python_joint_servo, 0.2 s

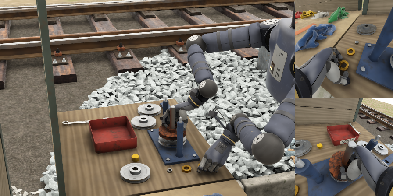R joints 76 23 -104 112 27 -86 143, 513 -10 70, 24 36 -90, 83 -56 -1, 20, tips 17 23 107, 17 74 108, 6 44 67, -10 40 60, -21 40 55. L joints 55 40 -104 126 8 -101 158, 420 153 -2, 36 -25 -90, -56 -83 1, 31, tips 16 -15 107, 16 -78 107, 6 -43 74, -10 -42 64, -22 -39 58. Torso joints 718. Base. Camera 715 1505 929, -6 -90 -42, -100 7 -1
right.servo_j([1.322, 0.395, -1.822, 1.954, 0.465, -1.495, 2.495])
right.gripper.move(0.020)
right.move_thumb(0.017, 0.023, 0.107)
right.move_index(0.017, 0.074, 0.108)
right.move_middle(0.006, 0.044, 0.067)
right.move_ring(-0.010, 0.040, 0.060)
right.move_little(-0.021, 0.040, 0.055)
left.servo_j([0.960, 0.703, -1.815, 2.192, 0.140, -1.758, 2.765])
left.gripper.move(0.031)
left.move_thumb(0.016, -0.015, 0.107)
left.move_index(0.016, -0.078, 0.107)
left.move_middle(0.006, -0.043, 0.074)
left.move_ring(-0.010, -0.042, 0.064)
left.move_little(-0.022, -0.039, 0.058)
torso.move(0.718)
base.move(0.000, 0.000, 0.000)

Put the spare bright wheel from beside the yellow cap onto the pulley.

right.servo_j([1.361, 0.402, -1.812, 1.986, 0.498, -1.516, 2.496])
right.gripper.move(0.005)
right.move_thumb(0.020, 0.051, 0.093)
right.move_index(0.023, 0.044, 0.091)
right.move_middle(0.006, 0.044, 0.064)
right.move_ring(-0.010, 0.041, 0.057)
right.move_little(-0.021, 0.040, 0.053)
left.servo_j([0.982, 0.710, -1.797, 2.219, 0.166, -1.778, 2.750])
left.move_index(0.016, -0.079, 0.107)
left.move_middle(0.006, -0.044, 0.073)
left.move_ring(-0.010, -0.041, 0.065)
left.move_little(-0.021, -0.039, 0.059)
